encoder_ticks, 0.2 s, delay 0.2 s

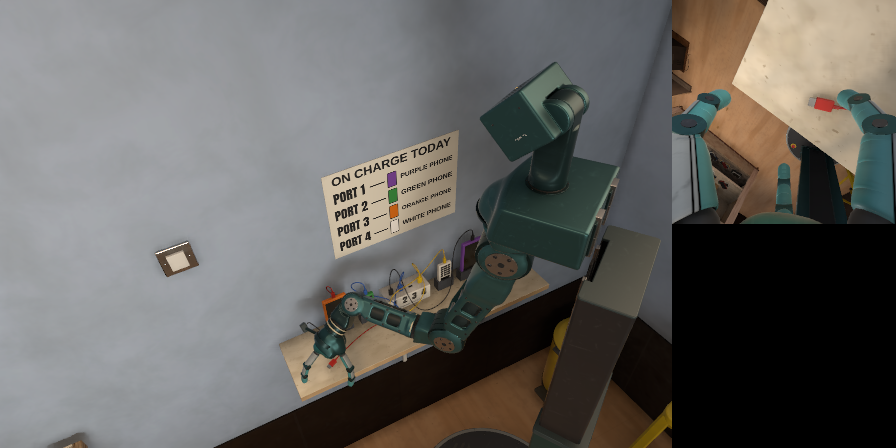R joints -9 12 84 46 -68 120, 490 170 48, 6 22 -97, -44 -87 -22, 135, tips 0 -76 153, 66 38 153, -66 38 153. Torso joints 817. Base. Camera -116 713 1285, 51 -57 -65, -81 -58 -12
1945,2188,3000,2568,1272,3412,135,0,-76,153,66,38,153,-66,38,153,817,0,0,2048

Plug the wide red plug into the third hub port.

2023,2220,2915,2679,1196,3236,105,0,-65,153,50,29,153,-49,28,153,817,0,0,2048
